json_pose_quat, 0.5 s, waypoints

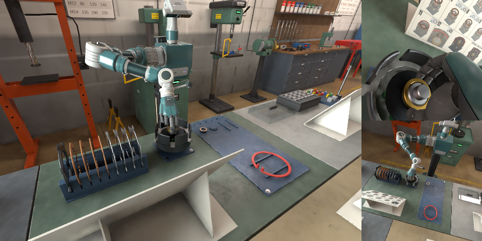R 523 -249 108, 1 0 -100, 94 -34 1, 48, tips 15 14 124, 24 77 125, 6 76 125, -10 43 56, -22 42 51. Base. Camera 1120 -559 524, -75 44 -49, 50 87 2
{"arm": {"position": [0.523, -0.249, 0.108], "rotation": [0.002, 0.819, 0.574, 0.002], "gripper": 0.048, "thumb": [0.015, 0.014, 0.124], "index": [0.024, 0.077, 0.125], "middle": [0.006, 0.076, 0.125], "ring": [-0.010, 0.043, 0.056], "little": [-0.022, 0.042, 0.051]}, "base": [0.000, 0.000, 0.000]}

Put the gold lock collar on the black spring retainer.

{"arm": {"position": [0.523, -0.248, 0.108], "gripper": 0.060, "thumb": [0.015, 0.007, 0.124], "index": [0.024, 0.083, 0.126], "middle": [0.006, 0.082, 0.125], "ring": [-0.010, 0.043, 0.058], "little": [-0.021, 0.041, 0.052]}}
